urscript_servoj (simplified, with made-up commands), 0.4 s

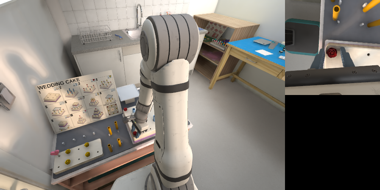R joints 5 18 145 37 25 -142, 358 28 91, -2 25 -97, 98 20 3, 39. Torso joints 508. Base. Camera 1 120 744, 68 -26 -69, -36 -93 0
servoj([0.0939, 0.3055, 2.5311, 0.6468, 0.4291, -2.4748])
rq_move(165)
set_torso([0.508])
set_base([0.000, 0.000, 0.0000])

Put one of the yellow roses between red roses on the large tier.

servoj([0.0893, 0.2659, 2.5310, 0.6026, 0.4592, -2.4218])
rq_move(163)
